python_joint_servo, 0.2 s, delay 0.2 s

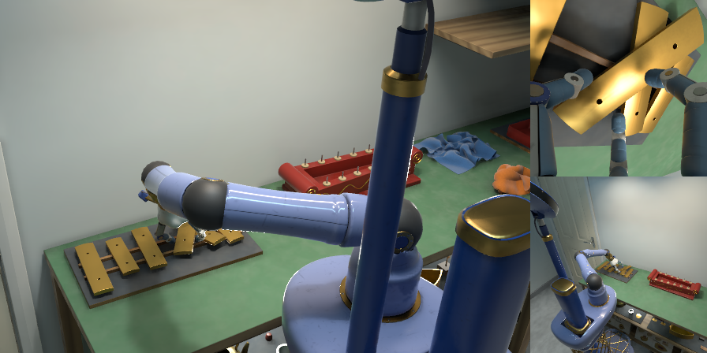R joints -66 79 -65 84 52 49 92, 593 172 53, 27 -37 -89, -7 -93 36, 64, tips 0 -40 147, 34 20 147, -35 20 147. Torso joints 587. Base. Camera -627 735 1042, 71 -47 -52, -53 -85 4
arm.servo_j([-1.160, 1.387, -1.141, 1.463, 0.912, 0.855, 1.600])
arm.gripper.move(0.064)
arm.move_thumb(0.000, -0.040, 0.147)
arm.move_index(0.034, 0.020, 0.147)
arm.move_middle(-0.035, 0.020, 0.147)
torso.move(0.587)
base.move(0.000, 0.000, 0.000)

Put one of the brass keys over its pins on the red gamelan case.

arm.servo_j([-1.153, 1.399, -1.124, 1.465, 0.924, 0.831, 1.596])
arm.move_index(0.035, 0.020, 0.147)
